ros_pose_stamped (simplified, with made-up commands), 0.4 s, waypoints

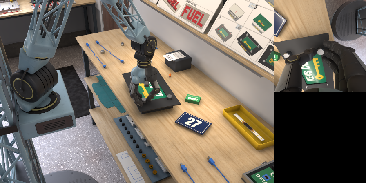R 507 -33 85, 0 0 -100, -95 32 0, 21, tips 0 -23 175, 30 17 177, 0 22 178, -30 18 177. Camera 98 -1019 869, 29 77 -57, 93 -37 -2
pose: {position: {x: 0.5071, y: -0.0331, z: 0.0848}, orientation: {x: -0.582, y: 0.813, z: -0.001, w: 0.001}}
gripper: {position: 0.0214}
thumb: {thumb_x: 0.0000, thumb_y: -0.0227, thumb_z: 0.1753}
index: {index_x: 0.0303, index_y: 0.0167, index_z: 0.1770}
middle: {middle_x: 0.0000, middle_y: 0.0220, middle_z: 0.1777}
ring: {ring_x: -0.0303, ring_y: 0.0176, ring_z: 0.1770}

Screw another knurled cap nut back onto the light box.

pose: {position: {x: 0.5054, y: -0.0326, z: 0.0842}, orientation: {x: -0.582, y: 0.813, z: -0.002, w: 0.001}}
gripper: {position: 0.0068}
thumb: {thumb_x: 0.0000, thumb_y: -0.0183, thumb_z: 0.1740}
index: {index_x: 0.0303, index_y: 0.0174, index_z: 0.1771}
middle: {middle_x: 0.0000, middle_y: 0.0145, middle_z: 0.1753}
ring: {ring_x: -0.0303, ring_y: 0.0175, ring_z: 0.1770}
